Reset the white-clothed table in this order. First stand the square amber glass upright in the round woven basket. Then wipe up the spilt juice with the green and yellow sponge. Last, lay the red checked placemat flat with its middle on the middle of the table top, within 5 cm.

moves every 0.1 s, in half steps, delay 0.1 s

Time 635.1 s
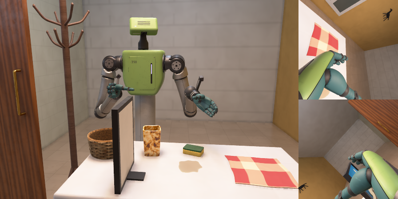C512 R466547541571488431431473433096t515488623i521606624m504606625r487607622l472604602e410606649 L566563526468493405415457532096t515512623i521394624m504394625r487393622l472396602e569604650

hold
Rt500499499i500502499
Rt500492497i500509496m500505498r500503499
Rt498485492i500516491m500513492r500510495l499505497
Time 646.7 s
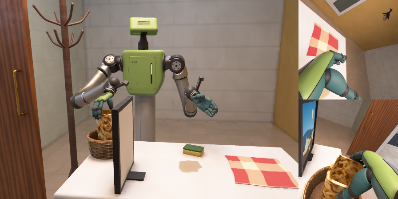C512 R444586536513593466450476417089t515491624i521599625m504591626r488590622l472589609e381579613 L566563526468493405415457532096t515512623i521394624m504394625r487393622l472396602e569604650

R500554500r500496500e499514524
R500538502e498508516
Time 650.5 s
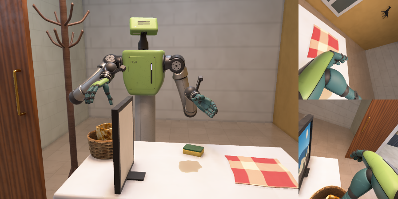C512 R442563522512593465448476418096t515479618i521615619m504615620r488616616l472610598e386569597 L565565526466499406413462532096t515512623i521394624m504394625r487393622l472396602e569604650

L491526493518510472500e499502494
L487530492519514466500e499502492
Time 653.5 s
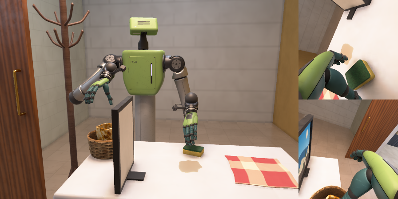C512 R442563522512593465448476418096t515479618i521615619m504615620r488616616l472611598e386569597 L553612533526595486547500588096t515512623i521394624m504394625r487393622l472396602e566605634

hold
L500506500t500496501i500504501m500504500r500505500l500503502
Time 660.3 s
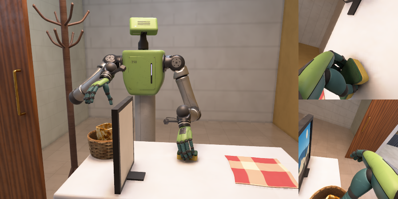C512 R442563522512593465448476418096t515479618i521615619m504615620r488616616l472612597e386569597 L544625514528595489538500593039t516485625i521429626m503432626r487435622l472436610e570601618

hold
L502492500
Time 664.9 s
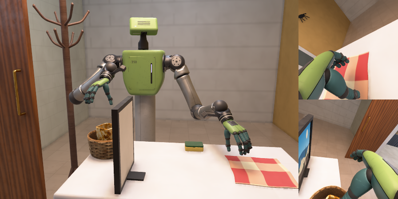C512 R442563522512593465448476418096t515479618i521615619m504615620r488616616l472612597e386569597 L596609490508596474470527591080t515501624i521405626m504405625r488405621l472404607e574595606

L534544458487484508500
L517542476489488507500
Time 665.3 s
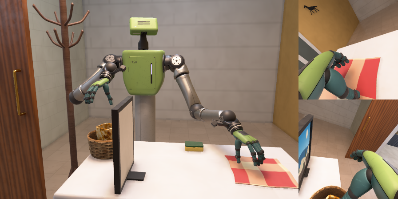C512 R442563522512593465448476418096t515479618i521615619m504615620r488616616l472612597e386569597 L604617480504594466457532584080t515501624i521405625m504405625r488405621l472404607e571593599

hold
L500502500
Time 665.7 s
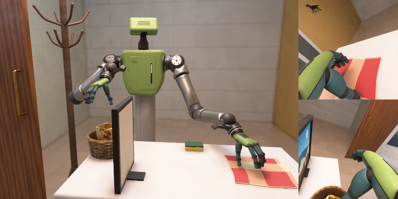C512 R442563522512593465448476418096t515479618i521615619m504615620r488616616l472612597e386569597 L604619479505594465456533583080t515501624i521405625m504405625r488405621l472404607e570593598

hold
L500504500
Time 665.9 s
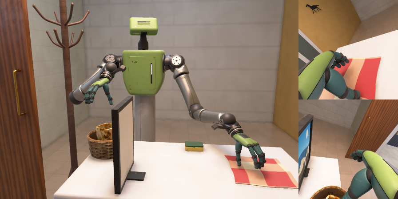C512 R442563522512593465448476418096t515479618i521615619m504615620r488616616l472612597e386569597 L604619479504594465455533583080t515501624i521405625m504405625r488405621l472404607e570593598

L500510500
L500512500
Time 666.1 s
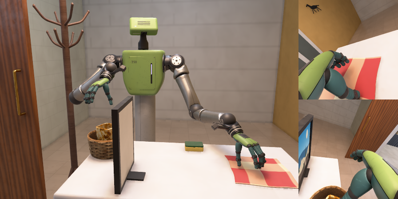C512 R442563522512593465448476418096t515479618i521615619m504615620r488616616l472612597e386569597 L604619479505594465455533583080t515501624i521405625m504405625r488405621l472404607e570593598

L500512500
L500512500
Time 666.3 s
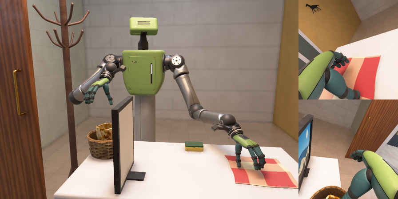C512 R442563522512593465448476418096t515479618i521615619m504615620r488616616l472612597e386569597 L604620479504594466455533583080t515501624i521405625m504405625r488405621l472404607e570593598

L500512502
L500500500
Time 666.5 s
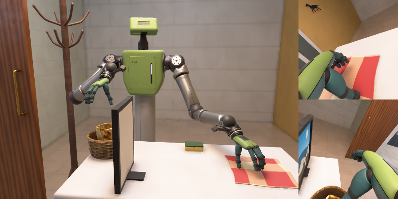C512 R442563522512593465448476418096t515479618i521615619m504615620r488616616l472612597e386569597 L604621479505594465455533583081t515501624i521405625m504405625r488405621l472404607e570593598

L500500500
hold
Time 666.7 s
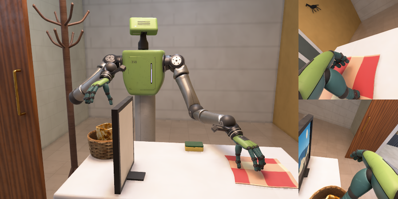C512 R442563522512593465448476418096t515479618i521615619m504615620r488616616l472612597e386569597 L604621479504594466455532583080t515500624i521405625m504405625r488405621l472404607e570593598

hold
hold
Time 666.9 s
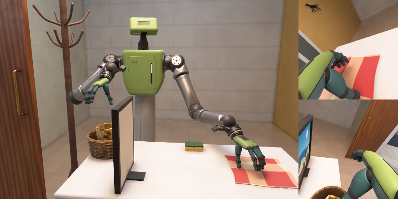C512 R442563522512593465448476418096t515479618i521615619m504615620r488616616l472612597e386569597 L604621479504594466455533583080t515501624i521405625m504405625r488405621l472404607e570593598

hold
hold
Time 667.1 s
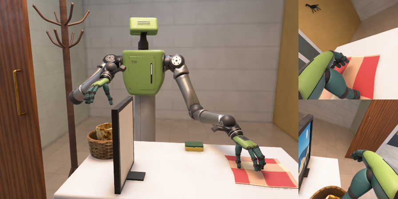C512 R442563522512593465448476418096t515479618i521615619m504615620r488616616l472612597e386569597 L604621479504594466455533583080t515501624i521405625m504405625r488405621l472404607e570593598

L500504500
hold
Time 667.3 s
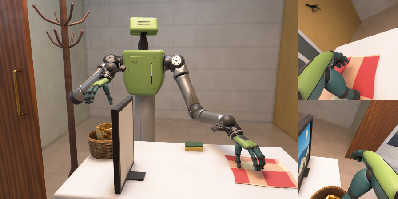C512 R442563522512593465448476418096t515479618i521615619m504615620r488616616l472612597e386569597 L604621479504594466455533583080t515501624i521405626m504405625r488405621l472404607e570593598

L494506501
L483506504
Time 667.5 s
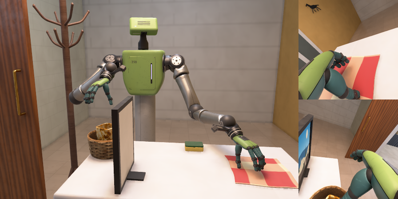C512 R442563522512593465448476418096t515479618i521615619m504615620r488616616l472612597e386569597 L604621479504594466455533583080t515500624i521405625m504405625r488405621l472404607e570593598

L465506506
L447504507
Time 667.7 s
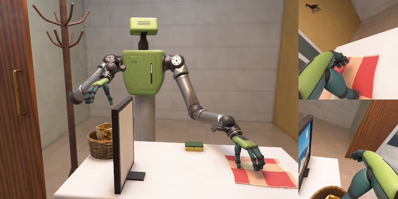C512 R442563522512593465448476418096t515479618i521615619m504615620r488616616l472612597e386569597 L603621479505594466455533583078t513499625i521405625m504405625r488405621l472404607e569594599

L426506511t503504500
L412506513
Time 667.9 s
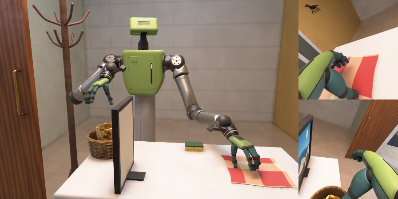C512 R442563522512593465448476418096t515479618i521615619m504615620r488616616l472612597e386569597 L598621480505594466456533583077t513498625i521405625m504405625r488405621l472404607e566595600

L406506512t504505500
L401506513t504506499
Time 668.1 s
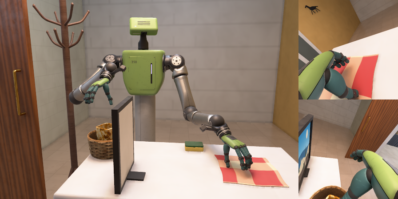C512 R442563522512593465448476418096t515479618i521615619m504615620r488616616l472612597e386569597 L589621481505594466456533583077t513498625i521405625m504405625r488405621l472404607e561598602

L399506513t505506499
L399506513t505507499
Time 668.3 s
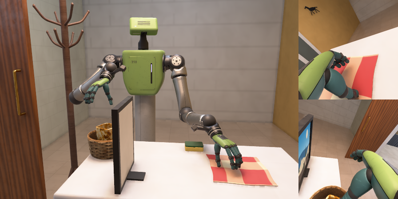C512 R442563522512593465448476418096t515479618i521615619m504615620r488616616l472612597e386569597 L579622483505594466456533583078t513498625i521405625m504405625r488405621l472404607e554600603

L403506514498500500500t505506499
L403506514t505506499
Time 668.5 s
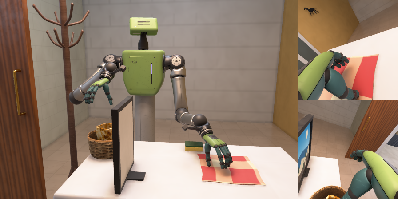C512 R442563522512593465448476418096t515479618i521615619m504615620r488616616l472612597e386569597 L569622484505594466456533583079t514500624i521405625m504405625r488405621l472404607e547601605

L399506515
L399506513
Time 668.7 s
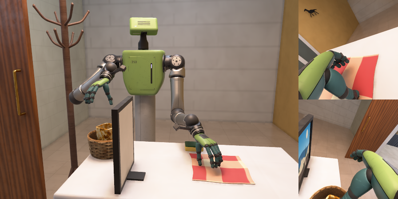C512 R442563522512593465448476418096t515479618i521615619m504615620r488616616l472612597e386569597 L559622485505594465456533583079t514500624i521405625m504405625r488405621l472404607e540602607

L403506514
L407504514
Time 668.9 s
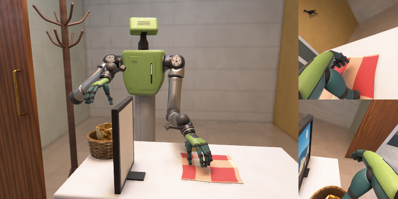C512 R442563522512593465448476418096t515479618i521615619m504615620r488616616l472612597e386569597 L549622487505594465456533583080t515500624i521405625m504405625r488405621l472404607e533602609

L418504512e460498515
L432504509e481500510
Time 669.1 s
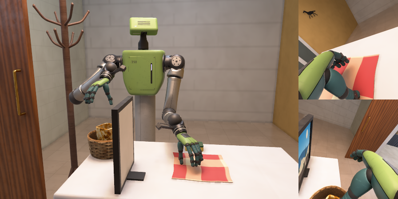C512 R442563522512593465448476418096t515479618i521615619m504615620r488616616l472612597e386569597 L539622488505594466456533583081t515501624i521405625m504405625r488405621l472404607e527602610

L453504506t503504500e495502507
L469504504
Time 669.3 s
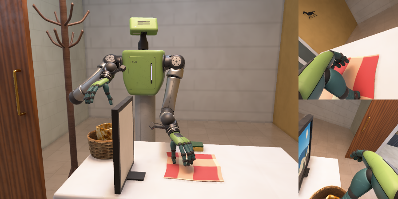C512 R442563522512593465448476418096t515479618i521615619m504615620r488616616l472612597e386569597 L532622489505594466456533583081t516502624i521405625m504405625r488405621l472404607e525602611

L484504502e501502504
Lt503503500
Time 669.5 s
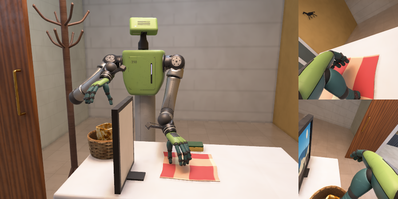C512 R442563522512593465448476418096t515479618i521615619m504615620r488616616l472612597e386569597 L529622490505594466456533583081t516502624i521405625m504405625r488405621l472404607e524602611

Lt502503500
hold
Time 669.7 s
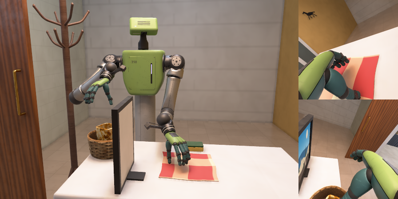C512 R442563522512593465448476418096t515479618i521615619m504615620r488616616l472612597e386569597 L528622490505594466456533583082t516502624i521405625m504405625r488405621l472404607e525602611

Lt502506500i500497500m500497500r500497500l500498499
L498496500t502512498i500495501m500492500r500492500l500494497e506502501
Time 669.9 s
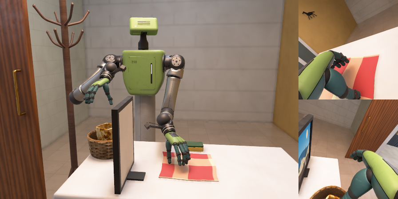C512 R442563522512593465448476418096t515479618i521615619m504615620r488616616l472612597e386569597 L528622490505594466456533584081t516502625i521405625m504405625r488405621l472404607e525602611

L498484502t502516496i500490499m500489500r500489500l500492496e514502498
L499460504498498502500t501513496r500491500e529502492
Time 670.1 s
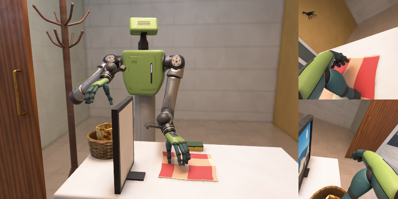C512 R442563522512593465448476418096t515479618i521615619m504615620r488616616l472612597e386569597 L528622490505594466456533584088t517505625i521402626m504402626r488402622l472402606e525602611

L503436510t499503499i500495498e546502488
L508426529t498497501i500498499l500499499e565506494
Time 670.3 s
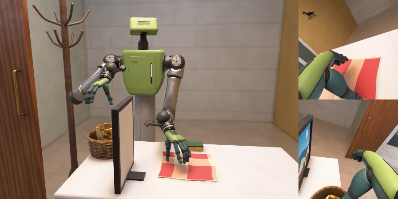C512 R442563522512593465448476418096t515479618i521615619m504615620r488616616l472612597e386569597 L528618490505594466455533583096t518516622i521396625m504395626r488395622l472397603e528602611

L509426554e578508504
L511434574500500500500e589508514
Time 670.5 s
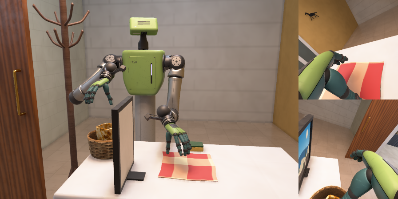C512 R442563522512593465448476418096t515479618i521615619m504615620r488616616l472612597e386569597 L528610493505594465455533583096t517515622i521397625m504394625r488393622l472396603e535603610

L511442586e596504519
L514448591e596498519
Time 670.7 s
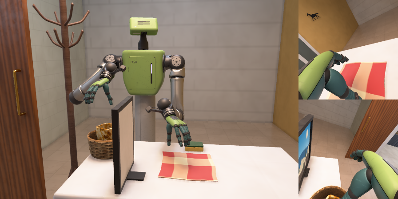C512 R442563522512593465448476418096t515479618i521615619m504615620r488616616l472612597e386569597 L529603501505593465455534583096t516513623i521398625m504394625r488393622l473399604e544604611

L514450591502498500500e570498521
L512456578e533502524
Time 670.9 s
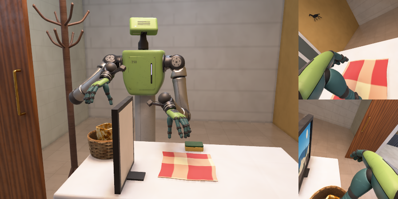C512 R442563522512593465448476418096t515479618i521615619m504615620r488616616l472612597e386569597 L531597511505593465455534583096t516513623i521398625m504394625r488393622l473399604e555604613

L509460568e515504526
L508472549e499506520
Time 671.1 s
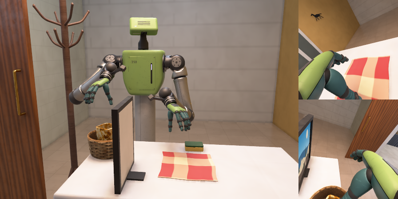C512 R442563522512593465448476418096t515479618i521615619m504615620r488616616l472612597e386569597 L532592520505593465455534583096t516513623i521398625m504394625r488393622l473399604e559604616

L506482531e488506517
L502492514
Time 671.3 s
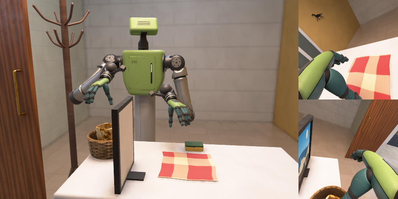C512 R442563522512593465448476418096t515479618i521615619m504615620r488616616l472612597e386569597 L533589525505594465455534583096t516513623i521398625m504394625r488393622l473399604e559604619

hold
hold
